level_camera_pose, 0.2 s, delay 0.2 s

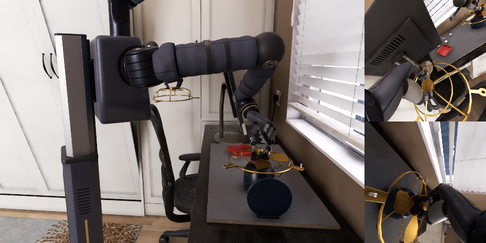R 257 299 832, -34 77 -55, 85 1 -52, 8, tips 16 32 123, 15 66 125, 7 44 68, -10 40 61, -21 39 55. L -55 129 1358, -1 100 0, -100 -1 8, 33, tips 15 -24 124, 23 -71 126, 7 -72 125, -10 -43 56, -22 -42 51. Base. Camera 454, 0 23 97, 100 2 0
R564575458466577445585501448008t500500500i500500500m500500500r500500500l500500500 L486532589499600500400499508033t500500500i500500500m500500500r500500500l500500500 B500500500

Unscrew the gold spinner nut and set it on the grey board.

R565575458490577437599500484000t504538480i510454474m500500495r500501496l500501497 L486532589499600500400499508018t502480495i500510498m498509497
